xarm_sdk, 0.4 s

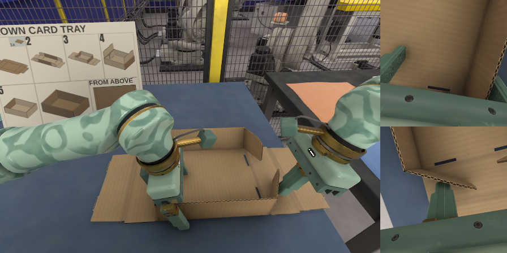R 461 -208 38, 0 33 -94, 100 -1 0, 0. L 471 0 16, 2 -26 -97, -100 2 -2, 110. Base. Head -3 40. Camera 258 -4 383, 77 -4 -64, -5 -100 0
right.set_servo_cartesian([460.6, -207.8, 38.2, -179.7, -19.2, 89.6])
right.set_gripper_position(0)
left.set_servo_cartesian([470.6, 0.5, 15.9, -178.7, -15.0, -91.4])
left.set_gripper_position(850)
base.move(0.0, 0.0, 0.0)
head.move(-3.0, 39.9)

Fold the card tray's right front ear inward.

right.set_servo_cartesian([476.2, -165.8, 38.2, -180.3, -19.2, 89.8])
right.set_gripper_position(3)
left.set_servo_cartesian([469.8, 0.3, 13.6, -179.5, -14.9, -91.3])
